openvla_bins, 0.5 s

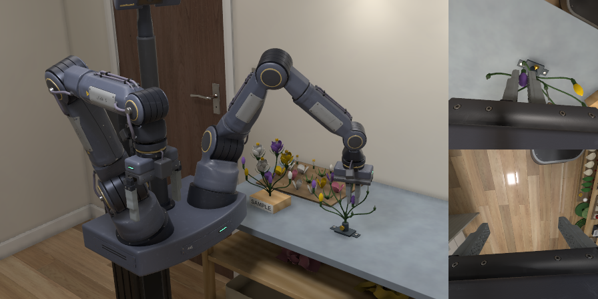R -147 120 1255, 4 93 36, 67 -30 68, 110. L 401 156 1800, 10 88 47, -91 -11 39, 13. Base. Camera 973, -4 -93 -36

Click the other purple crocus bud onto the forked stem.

128 128 128 128 128 128 255 128 141 133 128 128 128 19 128 128 128
